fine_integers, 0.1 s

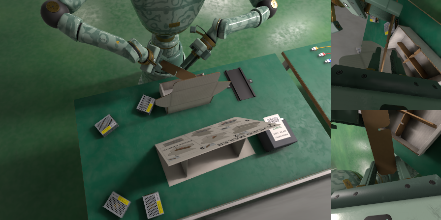R 378 -117 957, -10 64 -77, 61 -57 -55, 44. L 433 -39 996, 28 -76 -59, -22 55 -81, 24. Base. Camera 946 -296 1737, -41 14 -90, 27 96 3
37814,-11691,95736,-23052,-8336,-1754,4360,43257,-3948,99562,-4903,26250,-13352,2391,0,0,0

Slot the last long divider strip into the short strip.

37794,-11681,95749,-23044,-8335,-1751,3768,43722,-4898,98641,-4913,26235,-13333,2391,-1,-3,0
